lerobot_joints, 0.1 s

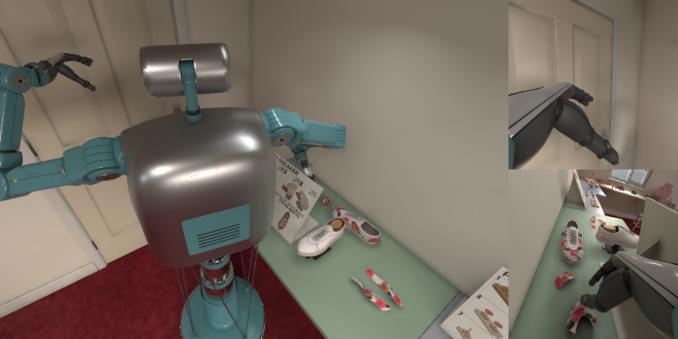R joints 17 68 -50 84 -115 91 36, 214 -557 126, 4 -41 -91, -96 23 -15, 12, tips 15 28 124, 15 65 125, 6 44 74. L joints 37 65 16 123 95 -69 50, 397 275 689, 28 -76 -59, -91 -2 -41, 96, tips 15 12 123, 21 -106 124, 4 -106 125. Torso joints 479. Base. Camera -606 71 1038, 71 -27 -65, -34 -94 2
{"right_j1.pos": 17.1, "right_j2.pos": 68.1, "right_j3.pos": -50.1, "right_j4.pos": 83.6, "right_j5.pos": -114.6, "right_j6.pos": 91.4, "right_j7.pos": 36.4, "right_grip.pos": 12, "right_thumb_x.pos": 15.2, "right_thumb_y.pos": 27.7, "right_thumb_z.pos": 124.4, "right_index_x.pos": 15.4, "right_index_y.pos": 65.1, "right_index_z.pos": 124.9, "right_middle_x.pos": 6.3, "right_middle_y.pos": 43.7, "right_middle_z.pos": 74.0, "left_j1.pos": 37.1, "left_j2.pos": 65.0, "left_j3.pos": 16.0, "left_j4.pos": 123.2, "left_j5.pos": 95.2, "left_j6.pos": -68.7, "left_j7.pos": 50.1, "left_grip.pos": 100, "left_thumb_x.pos": 15.1, "left_thumb_y.pos": 11.9, "left_thumb_z.pos": 123.1, "left_index_x.pos": 21.2, "left_index_y.pos": -105.6, "left_index_z.pos": 124.3, "left_middle_x.pos": 4.1, "left_middle_y.pos": -106.1, "left_middle_z.pos": 125.3, "t1.pos": 478.6, "forward.pos": 0.0, "left.pos": 0.0, "turn_left.pos": 0.0}

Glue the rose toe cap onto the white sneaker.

{"right_j1.pos": 18.1, "right_j2.pos": 61.5, "right_j3.pos": -50.6, "right_j4.pos": 73.3, "right_j5.pos": -116.5, "right_j6.pos": 88.7, "right_j7.pos": 38.6, "right_grip.pos": 12, "right_thumb_x.pos": 15.5, "right_thumb_y.pos": 27.9, "right_thumb_z.pos": 124.4, "right_index_x.pos": 15.2, "right_index_y.pos": 65.6, "right_index_z.pos": 125.0, "right_middle_x.pos": 5.5, "right_middle_y.pos": 43.6, "right_middle_z.pos": 73.8, "left_j1.pos": 37.1, "left_j2.pos": 64.9, "left_j3.pos": 16.1, "left_j4.pos": 123.2, "left_j5.pos": 95.2, "left_j6.pos": -68.7, "left_j7.pos": 50.1, "left_grip.pos": 100, "left_thumb_x.pos": 15.1, "left_thumb_y.pos": 11.9, "left_thumb_z.pos": 123.1, "left_index_x.pos": 21.2, "left_index_y.pos": -105.6, "left_index_z.pos": 124.3, "left_middle_x.pos": 4.1, "left_middle_y.pos": -106.1, "left_middle_z.pos": 125.3, "t1.pos": 478.6, "forward.pos": -0.1, "left.pos": 0.0, "turn_left.pos": 0.0}
